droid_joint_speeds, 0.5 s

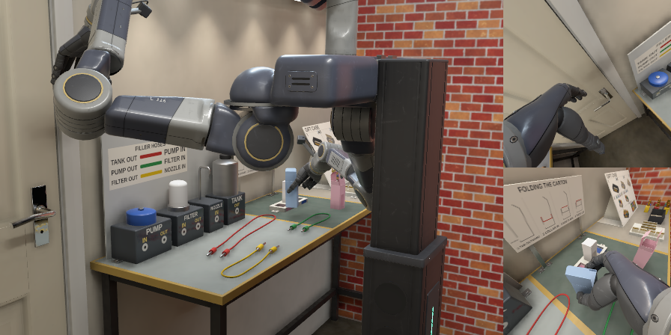R joints 79 48 -43 61 44 -47 39, 505 -673 104, 61 21 -76, 32 -95 -1, 35, tips 15 21 124, 23 71 125, 7 71 125, -10 41 58, -22 41 53. L joints 38 104 -43 82 70 -111 37, 521 203 478, 0 0 -100, -100 0 0, 96, tips 15 12 123, 21 -106 124, 4 -106 125, -13 -107 122, -28 -104 102. Torso joints 629. Base. Camera -429 1026 534, 54 -82 -18, -84 -55 1

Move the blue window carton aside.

[-0.21, 0.12, 0.11, -0.44, -0.35, 0.27, 0.42, 0.79, 0.000, 0.000, 0.000, 0.000, 0.000, 0.000, 0.000, 0.000, 0.000, 0.000, 0.000, 0.000, 0.000, 0.000, 0.000, 0.00, 0.00, 0.00, 0.00, 0.00, 0.00, 0.00, 0.00, 0.000, 0.000, 0.000, 0.000, 0.000, 0.000, 0.000, 0.000, 0.000, 0.000, 0.000, 0.000, 0.000, 0.000, 0.000, 0.000, 0.000, 0.000, 0.000]
